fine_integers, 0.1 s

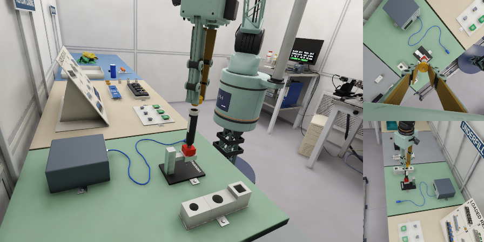R 641 495 254, 1 1 -100, -78 -62 -1, 34. Camera 897 906 394, -43 -80 -42, -90 43 10
64136,49542,25435,-28183,13541,-35,3438

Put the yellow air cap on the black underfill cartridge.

64096,49408,24922,-28394,13216,14,2979
